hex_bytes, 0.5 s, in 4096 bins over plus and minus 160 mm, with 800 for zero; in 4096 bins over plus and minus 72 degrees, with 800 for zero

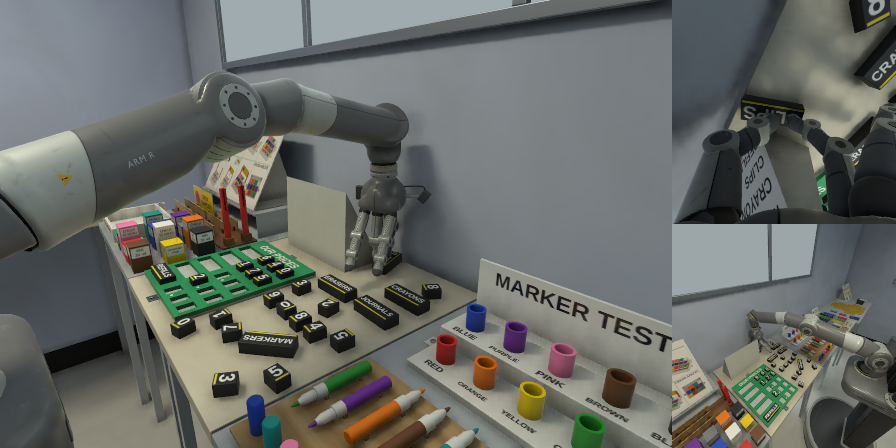R 99 357 863, 0 100 -1, -44 0 -90, 9, tips 0 -19 175, 30 122 160, 0 14 177, -30 122 159. Base. Camera 1253, -1 32 95, 100 3 0

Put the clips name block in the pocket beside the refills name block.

88E8AA814800800800E8B8008008008007F4809800800800800800800800800800
